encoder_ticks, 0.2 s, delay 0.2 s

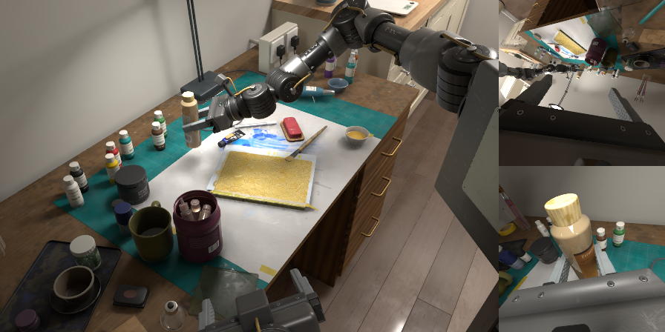R joints 76 82 -112 99 15 -29 -86, 586 -621 139, 90 -22 -37, -24 -97 0, 43. L joints 78 36 -53 102 -66 22 -95, 529 64 333, -3 -86 -51, 98 8 -20, 106. Torso joints 689. Camera 580 355 792, -12 -75 -64, -99 17 -1
2910,2985,772,3175,2213,1715,1070,43,2937,2458,1442,3208,1298,2303,965,106,689

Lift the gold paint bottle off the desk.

2871,3023,766,3301,2283,1767,915,33,3014,2397,1386,3279,1263,2205,856,54,689
